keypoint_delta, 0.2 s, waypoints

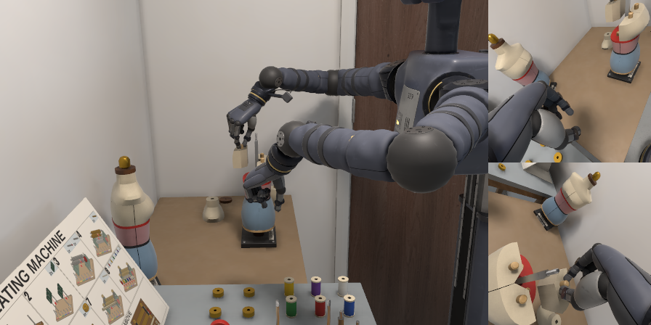R -22 370 1417, -13 98 16, -78 0 -62, 2, tips 15 34 124, 16 56 125, 7 45 63, -10 43 56, -22 41 51. L 48 418 1031, 15 97 21, 81 0 -59, 10, tips 14 -29 124, 15 -66 126, 6 -44 74, -10 -40 66, -21 -39 60. Base. Camera 680, -1 29 96, 100 3 0

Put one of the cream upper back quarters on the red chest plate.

R523509501497500499504501505t500504500i500496499m500499503r500499502l501499502 L500500500504499497496499502t500500500i500500500m500500500r500500500l499500499 B500500500
